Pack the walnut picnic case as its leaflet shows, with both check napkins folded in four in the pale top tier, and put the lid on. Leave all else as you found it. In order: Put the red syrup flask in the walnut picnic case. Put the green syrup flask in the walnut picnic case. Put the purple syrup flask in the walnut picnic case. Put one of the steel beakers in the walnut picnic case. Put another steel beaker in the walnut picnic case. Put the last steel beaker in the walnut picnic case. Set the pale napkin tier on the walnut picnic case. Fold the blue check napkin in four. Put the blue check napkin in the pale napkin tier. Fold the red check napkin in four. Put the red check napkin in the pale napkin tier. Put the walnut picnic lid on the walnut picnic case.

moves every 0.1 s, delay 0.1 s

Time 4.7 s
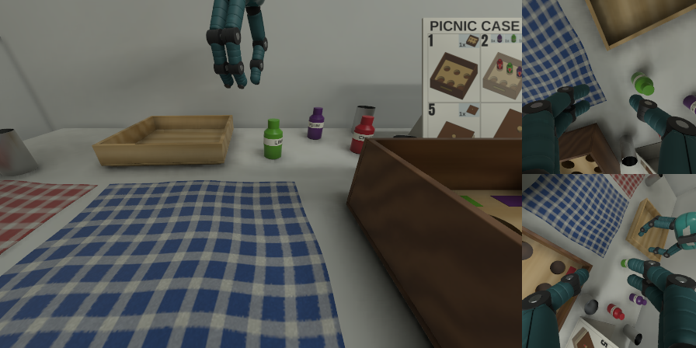C530 R540477299442578526460446574047t500467645i512531646m488531646e634457249 L496505337500600499540501592050t500535646i512467647m488467647e429452301 E500530

R508508513499515512500 L518519527501481500500
R507509513500515512500t500499500i500501500m500501500e504488472 L517518526501482500500
R507509512500514511500e504500480 L516517524501483500500
R507509512499514511500e504512488 L513513519501487500500
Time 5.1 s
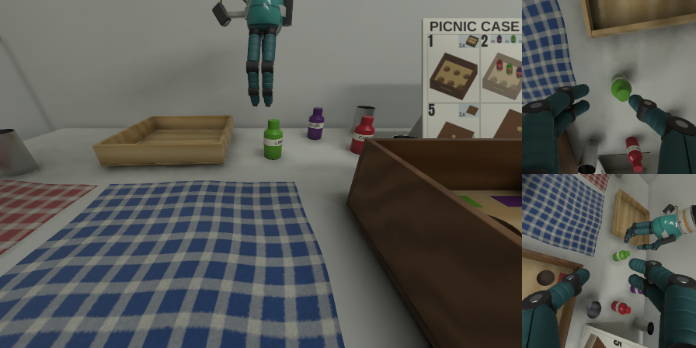C530 R543481305437567539486441580050t500466645i512533646m488533646e637452236 L504513348499600499513501599050t500534646i512467647m488467647e443456303 E500530

R507509513499515511500 L509510513500491500500
R507507512500515511500 L505503507
R507507511500513510500 L501501502501499500500
R505506509500510508500 L500500500
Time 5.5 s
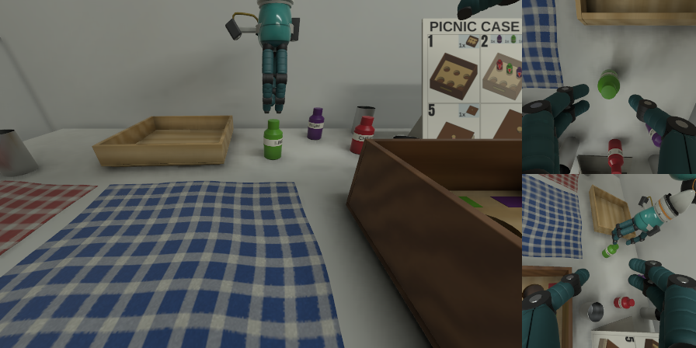C530 R547484310436557552513442581050t500466645i512533646m488533646e639459231 L507517353500600499502501600050t500534646i512467647m488467647e453459302 E500530

R503505506500507506500
R501503503500504503500
hold
hold
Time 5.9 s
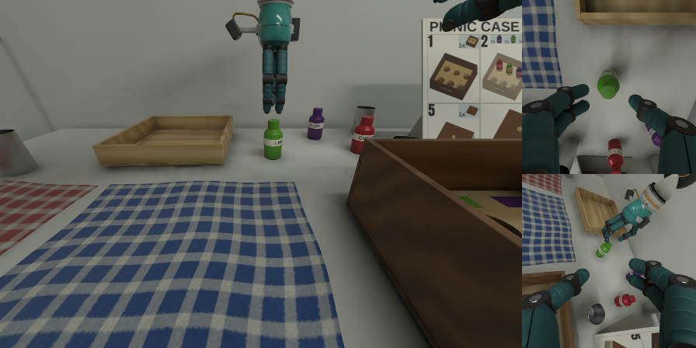C530 R548485313437553557525444579050t500466645i512533646m488533646e640464229 L507517353500600500502500600050t500534646i512467647m488467647e452459302 E500530

hold
R500500500499500500500
R499499499498501502500
R497499499496502505500
R493499498492502509500e500499502
